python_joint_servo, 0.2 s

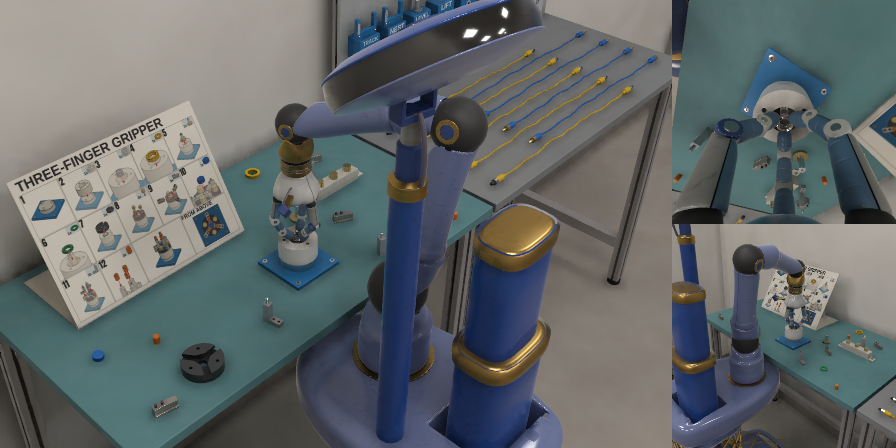R joints -50 -20 -40 128 -14 68 16, 325 -4 87, 0 0 -100, 100 1 0, 16, tips 0 -14 146, 14 8 147, -15 9 146. Torso joints 390. Base. Camera -679 967 1170, 54 -58 -61, -73 -68 1
arm.servo_j([-0.866, -0.346, -0.703, 2.231, -0.244, 1.187, 0.280])
arm.gripper.move(0.016)
arm.move_thumb(0.000, -0.014, 0.146)
arm.move_index(0.014, 0.008, 0.147)
arm.move_middle(-0.015, 0.009, 0.146)
torso.move(0.390)
base.move(0.000, 0.000, 0.000)

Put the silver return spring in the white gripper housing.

arm.move_thumb(0.000, -0.015, 0.146)
arm.move_middle(-0.015, 0.010, 0.147)
